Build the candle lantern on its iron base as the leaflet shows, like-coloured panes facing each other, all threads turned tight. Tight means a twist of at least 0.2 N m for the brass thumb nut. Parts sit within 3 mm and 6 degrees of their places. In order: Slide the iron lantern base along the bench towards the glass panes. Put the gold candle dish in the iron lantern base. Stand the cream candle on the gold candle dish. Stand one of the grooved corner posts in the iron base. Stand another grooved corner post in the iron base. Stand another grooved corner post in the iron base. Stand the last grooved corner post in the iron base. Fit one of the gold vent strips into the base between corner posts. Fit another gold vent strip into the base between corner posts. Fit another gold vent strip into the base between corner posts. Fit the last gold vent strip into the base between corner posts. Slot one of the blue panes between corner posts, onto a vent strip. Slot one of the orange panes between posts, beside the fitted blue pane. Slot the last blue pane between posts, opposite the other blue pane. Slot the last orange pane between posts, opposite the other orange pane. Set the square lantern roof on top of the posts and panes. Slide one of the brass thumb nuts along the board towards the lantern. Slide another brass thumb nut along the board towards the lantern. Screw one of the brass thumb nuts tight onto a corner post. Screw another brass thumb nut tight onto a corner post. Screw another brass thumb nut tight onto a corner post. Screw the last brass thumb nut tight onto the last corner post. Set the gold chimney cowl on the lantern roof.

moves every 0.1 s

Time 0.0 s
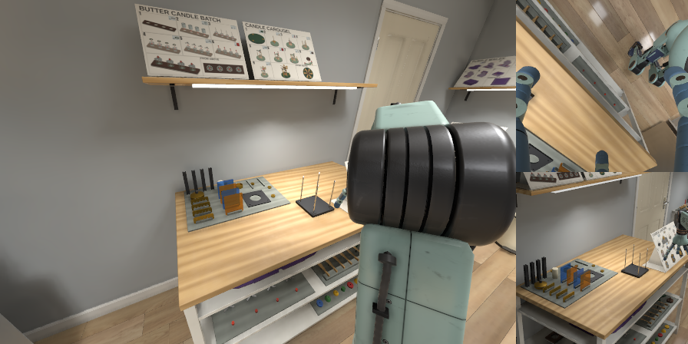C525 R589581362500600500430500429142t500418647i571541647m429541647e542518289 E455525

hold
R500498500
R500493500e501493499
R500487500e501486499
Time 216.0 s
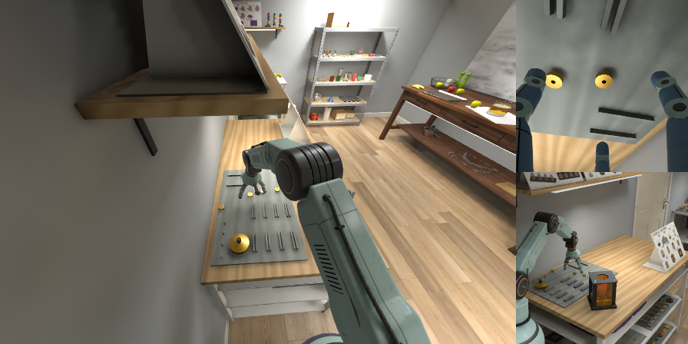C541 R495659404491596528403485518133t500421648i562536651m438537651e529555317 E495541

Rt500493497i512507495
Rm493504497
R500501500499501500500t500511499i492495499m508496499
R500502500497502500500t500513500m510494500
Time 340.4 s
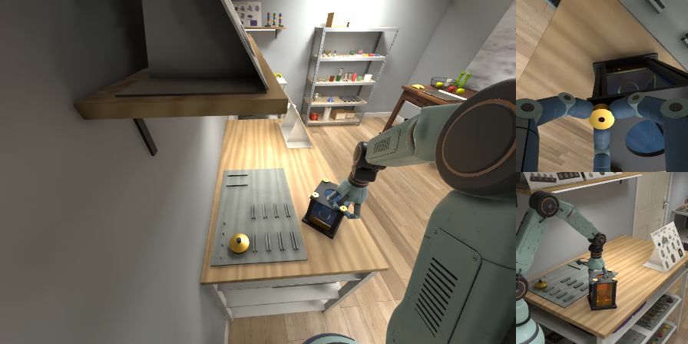C541 R584634350500600499489501599020t500481632i516509632m485508632e565519283 E495541

R499499500500560500500
R499499500500561500500
R499499500500560499500
R499499500500560499500
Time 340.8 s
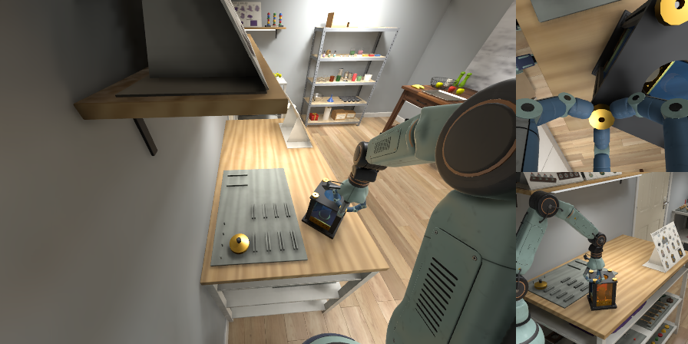C541 R584634350500600499572501569020t500481632i516509632m485508632e565519283 E495541

R499499501500559500500
R499499501500561500500
R499499501500561499500t500507496m509494494
R499499501500561499500
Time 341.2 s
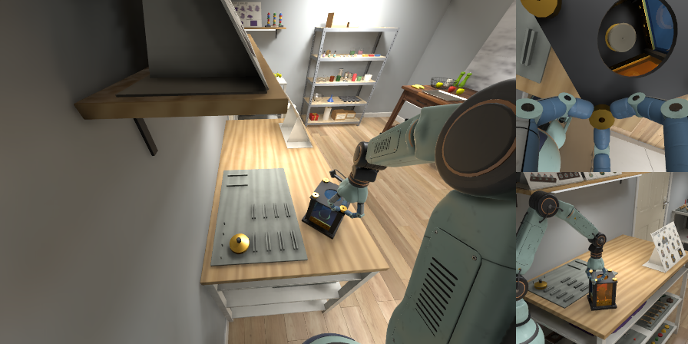C541 R584634350500600499599500488020t500481632i516509632m485509632e565519283 E495541

R499499501500560499500
R500499501500560499500
R500499501500560500500t500505497i493495495m507495495
R500499501500561500500t500502499i497498498m503498498
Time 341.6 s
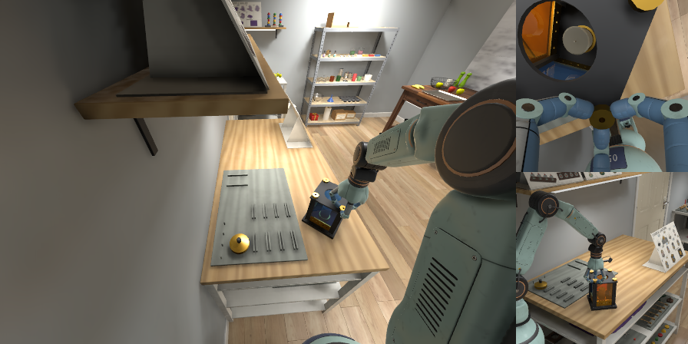C541 R584634350499600499552499415020t500482632i516509632m484508632e566519283 E495541

R500499501500556499500t500499500i501500500m499501500
R500499501500535499500t500497500i502501500m497502500
Rt500495500i503502500m496502500
R500500500500502500500
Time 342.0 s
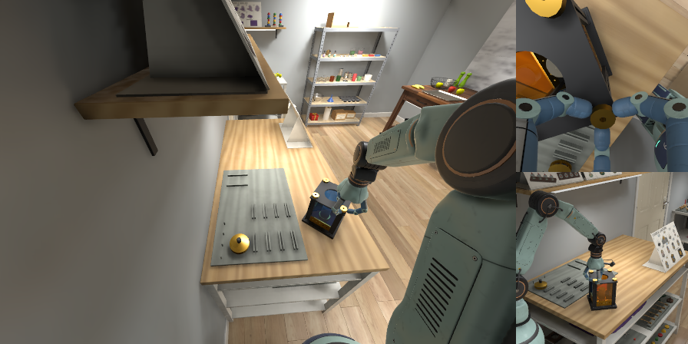C541 R584634350500600499501499400026t500479632i519511633m482511633e566519283 E495541

R500500500t500498500
hold
R500500500500495500500i501500500m499501500
R500500500500475500500
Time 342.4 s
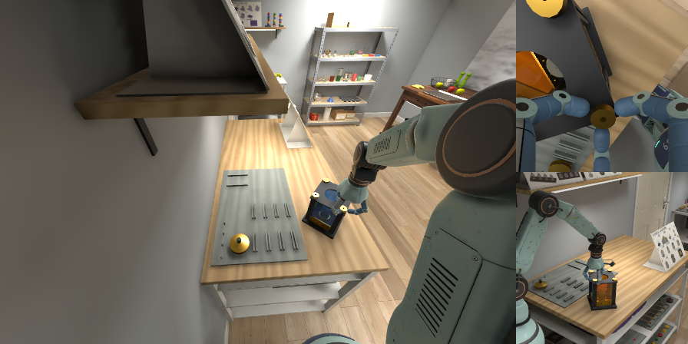C541 R584634350500600499503499400030t500477632i520512633m480511633e566519283 E495541

R500500500500453500500t500499501
R500500500500442500500
R500500500500441500500
R500500500500439501500
